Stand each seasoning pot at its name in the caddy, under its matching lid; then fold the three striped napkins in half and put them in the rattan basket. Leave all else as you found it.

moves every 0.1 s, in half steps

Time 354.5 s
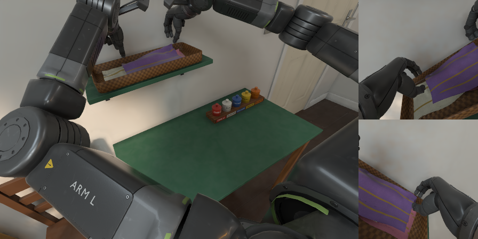C541 R486546428475593528453463580023t515528624i524567625m506566625r490540566l479539559e584536379 L442542396490592537541538417033t515477624i524429625m507429626r490460566l479461560e441544289

R483508489499504497500t501507498i499497500m500497499r500500498l500500499 L509478431500496500500t500504500i500496500m500496500
R483510489499504497500t500499500i500500501m500501500r500500501l501500500 L512478430500496500500t500503500
R484512492499504497500t500502500i500499500m500499500r500501500 L516482429499496502500t500505500i500496500m500496500
R486514492499504497500t499497501i500499500m500499501r500500501l500500501 L520484429499498502500i500497500m500497500e482494451
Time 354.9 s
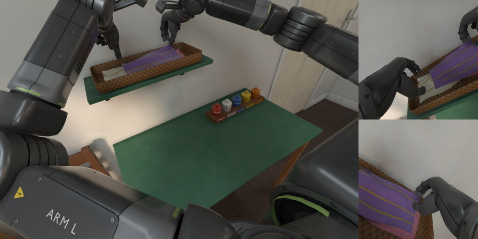C541 R482548426478593528454465582020t515531624i524566625m506565625r490540566l479539559e579536377 L443539382488592537544538419042t515482624i524425625m507425626r490460566l479461560e436544279

R486514492t500499500m500499500 L524486430t500504500i500496500m500496500e484494451
R486516492496502499500t500507499i500495499m500497499r500500499l500500499 L527486429502500501500t500503500i500497500m500497500e486496452
R487518495496502499500t500502500i500497500m500498500r500500501l501500500 L529486430t500504500i500496500m500496500e487502455
R487518495t500504499m500497499r500500499 L526486431502500501500i500496500m500497500e490496453
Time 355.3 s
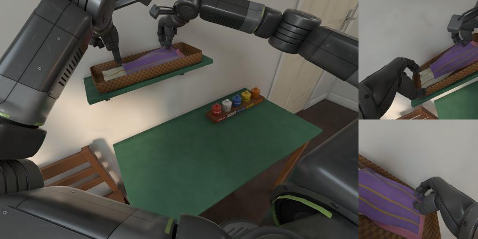C541 R479552424480594526455467583013t515534623i523562625m506562625r490540566l479539559e575537375 L448536368487591538544540419051t515486624i524420625m507420626r490460566l479461560e433543269

R490516498498500499500t500498501m500500501r500500501l500500501 L523488438t500504500i500496500m500496500
R493514497498500499500t500501500m500499500r499500500 L522490446
R496510499498500499500t501506498i500496499m500497499r500500498l500500498 L517492460500500500500i500498500
R498506499t500499500i500499500m500499500r500500499l500500499 L514494473
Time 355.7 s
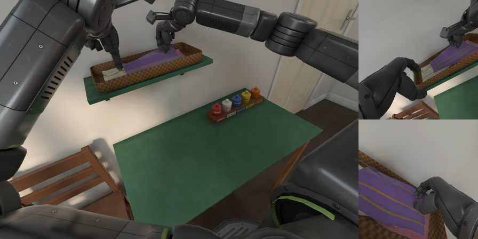C541 R476555424480595525455469584010t516536623i523561625m506560624r490540565l479539559e572539374 L452535357487591539544541420058t515490624i524416625m507416626r490460566l479461560e432542262

R500502500t500503500i500498500m500498500r500500499 L508494484
R501500498500500500500t499496501i500501500m500501500r500500501l500500501 Lt500501500
R503500499t499497501i500501500m500501500
Rm500502501r500500501
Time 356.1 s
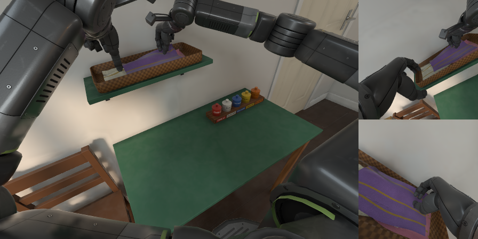C541 R476556424481595525455469584010t515535623i523560625m506560624r490540565l479539559e572539374 L452534355487591539544541420059t515490624i524416625m507416626r490460566l479461560e432542261

Rm500501501
L504498500
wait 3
R504500500
hold
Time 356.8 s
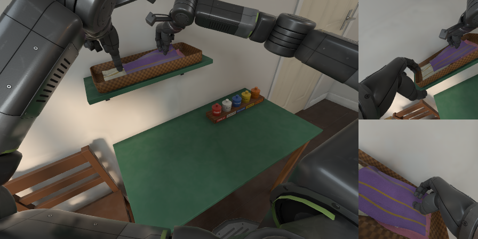C541 R476556424481595525455469584014t515533624i523561625m506561625r490540566l479539559e572539374 L452534355487591539544541420060t515491624i524416625m507416626r490460566l479461560e432542261

R503500499
R503500499
hold
hold
R503500497
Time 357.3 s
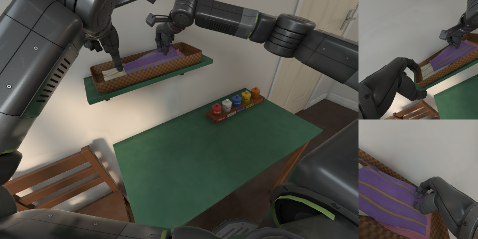C541 R476556424481595525455469584014t515533624i523561625m506561625r490540566l479539559e572539374 L452535355487591539544541420060t515491624i524416625m507416626r490460566l479461560e432542261

hold
R504500500
hold
R504500500
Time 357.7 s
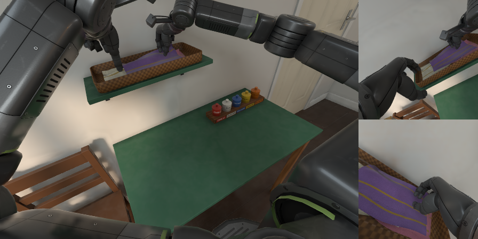C541 R476557424481595525455469584014t515533624i523561625m506561625r490540566l479539559e572540374 L452535355487591539544541420060t515491624i524416625m507416626r490460566l479461560e432542261

R504500495
R505500493
R507498492
R509500493
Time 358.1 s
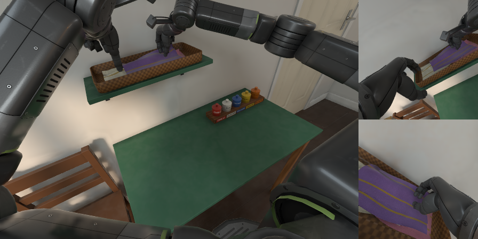C541 R476557423481595525455469584014t515533624i523561625m506561625r490540566l479539559e573540375 L452535355487591539544541420060t515491624i524416625m507416626r490460566l479461560e432542261

R509500493
R507500492
R507498492
R508500490
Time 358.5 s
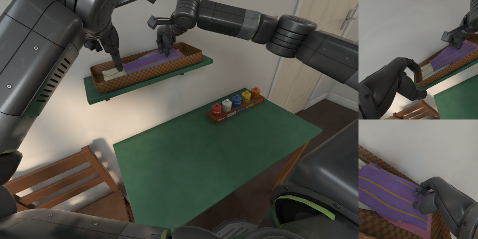C541 R477558422481595525455469584014t515533624i523561625m506561625r490540566l479539559e574540376 L452534355487591539544541420060t515491624i524416625m507416626r490460566l479461560e432542261

R507500492
R507500492
R507498492
R507498492
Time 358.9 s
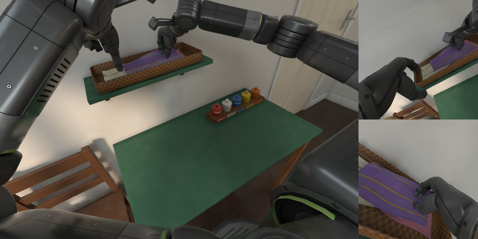C541 R478558421481595525455469584014t515533624i523561625m506561625r490540566l479539559e575541376 L452535355487591539544541420060t515491624i524416625m507416626r490460566l479461560e432542261

R507500492
R507500492
R507500492
R505500491
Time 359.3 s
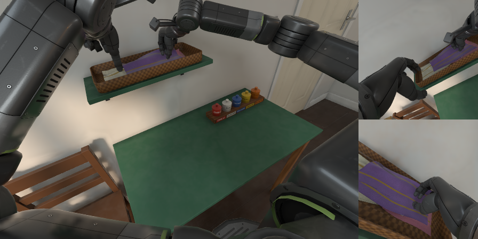C541 R479559419481595525455469584014t515533624i523561625m506561625r490540566l479539559e576541377 L452535355487591539544541420060t515491624i524416625m507416626r490460566l479461560e432542261

R505500493
hold
hold
R504496501498500499500
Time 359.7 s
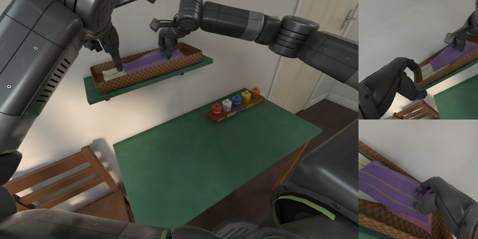C541 R479559419481595525455469584014t515533624i523561625m506561625r490540566l479539559e577541377 L452535355487591539544541420060t515491624i524416625m507416626r490460566l479461560e432542261

R501494503496500499500
R500490506496500499500
R499488508494500498500
R498488512493500495500
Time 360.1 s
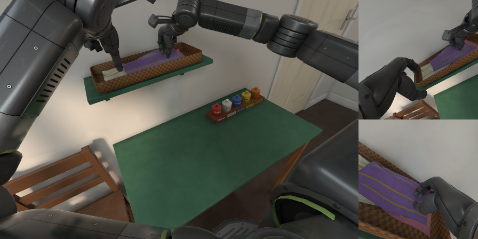C541 R478558420482596521455473585014t515533624i523561625m506561625r490540566l479539559e575540376 L452535355487591539544541420060t515491624i524416625m507416626r490460566l479461560e432542261

R495492513491500495500
R494498515493500495500
R496504516493500497500
R498508512
